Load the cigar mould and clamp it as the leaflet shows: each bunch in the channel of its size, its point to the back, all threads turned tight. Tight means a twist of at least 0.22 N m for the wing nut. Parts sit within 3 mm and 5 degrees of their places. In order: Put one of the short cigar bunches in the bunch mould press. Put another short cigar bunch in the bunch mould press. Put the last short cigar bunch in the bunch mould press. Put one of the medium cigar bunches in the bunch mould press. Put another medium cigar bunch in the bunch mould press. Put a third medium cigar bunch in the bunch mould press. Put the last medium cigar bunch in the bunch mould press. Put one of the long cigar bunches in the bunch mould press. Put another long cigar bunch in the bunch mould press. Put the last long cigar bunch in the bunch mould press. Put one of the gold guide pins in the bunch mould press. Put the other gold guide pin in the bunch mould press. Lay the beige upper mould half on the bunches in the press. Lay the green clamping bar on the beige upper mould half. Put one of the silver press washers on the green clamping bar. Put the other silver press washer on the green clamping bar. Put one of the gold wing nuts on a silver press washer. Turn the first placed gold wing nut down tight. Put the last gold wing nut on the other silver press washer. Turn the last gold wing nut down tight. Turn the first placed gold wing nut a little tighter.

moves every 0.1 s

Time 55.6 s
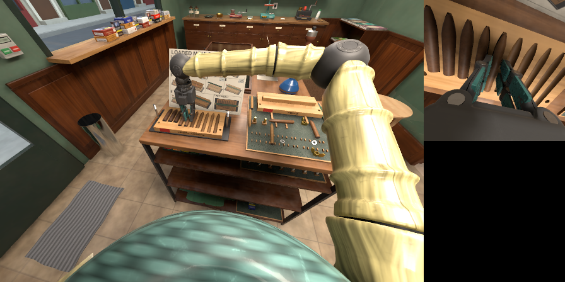C548 R466610393500600499598500483020e578536352

hold
hold
hold
R500497500
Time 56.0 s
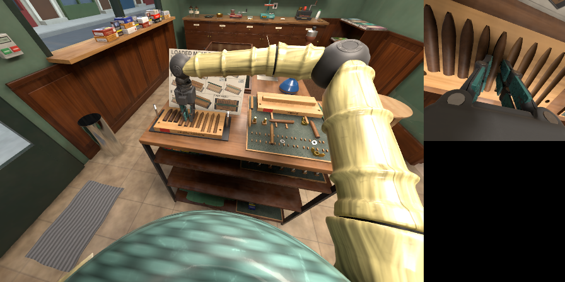C548 R466610393500600499598500483020e578536352

R502492501
R508483503
R516477506
R532480510
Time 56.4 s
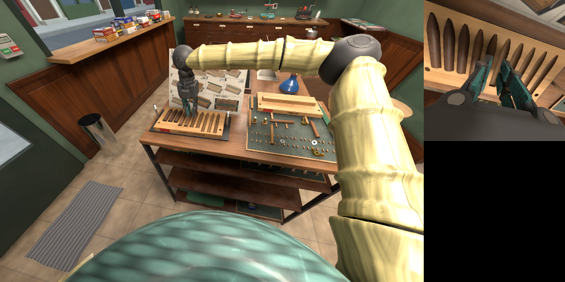C548 R472602395500600499598500483020e581533351

R546487511
R558495508
R563499504501500500500
R565499501e554506478
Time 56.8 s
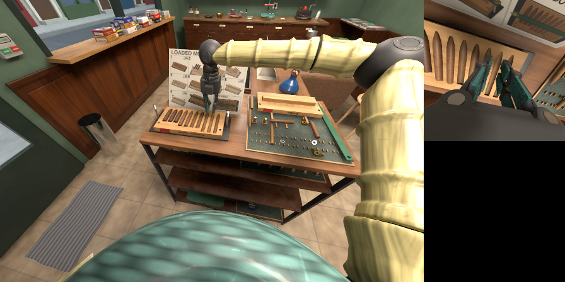C548 R497600398500600500598500483020e600533343

R566499498500501499522
R567501496
R566501494
R566500492
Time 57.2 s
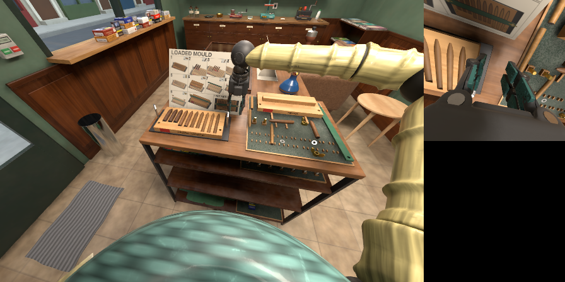C548 R523601396500600500598500482042e624536331

R566499492
R566499491e544511464
R565500489
R566501489500501499500
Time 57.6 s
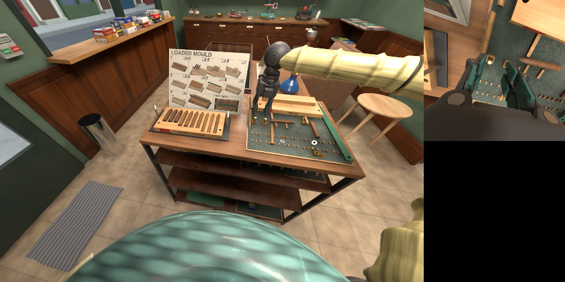C548 R552601392500600500598501482042e644540314

R565499489
R565499487
R564500487
R564501487e528515459
